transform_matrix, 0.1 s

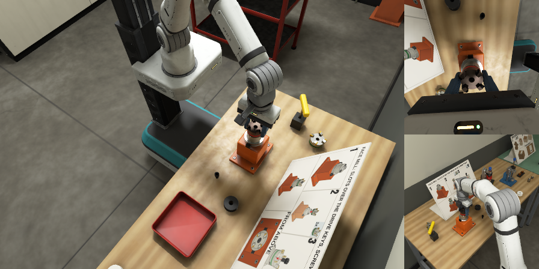R 556 -197 161, 0 0 -100, -100 -1 0, 48. Base. Camera 743 -632 864, -37 39 -84, 80 60 -8
matrix: 0.012 -1.000 -0.002 0.556 -1.000 -0.012 0.001 -0.197 -0.001 0.002 -1.000 0.161; gripper: 0.048
base: 0.000 0.000 0.000

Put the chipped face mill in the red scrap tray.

matrix: 0.012 -1.000 -0.001 0.556 -1.000 -0.012 0.002 -0.197 -0.002 0.001 -1.000 0.175; gripper: 0.038
